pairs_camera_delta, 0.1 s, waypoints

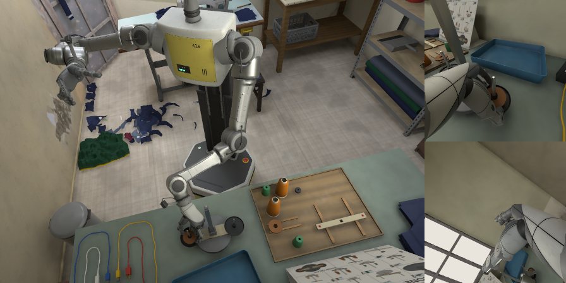R -423 -186 826, 81 36 -47, -56 71 -42, 104, tips 9 -10 133, 25 112 135, 7 113 135, -11 113 131. L -95 398 1050, -20 90 39, -89 -34 31, 34, tips 14 -16 127, 17 -85 129, 7 -48 67, -11 -46 61. Base. Camera 1104, -9 -61 -79

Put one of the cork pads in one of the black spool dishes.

R: position x=+0 y=+0 z=+0 | L: position x=+0 y=+0 z=+0 rotation rx=-0.2 ry=-0.1 rz=+0.0 grip=+7 thumb thumb_x=-1 thumb_y=+5 thumb_z=+5 index index_x=+0 index_y=-5 index_z=+6 middle middle_x=+0 middle_y=+0 middle_z=+1 ring ring_x=+0 ring_y=+0 ring_z=+0 | base forward=+0 left=+0 turn_left=-0.1
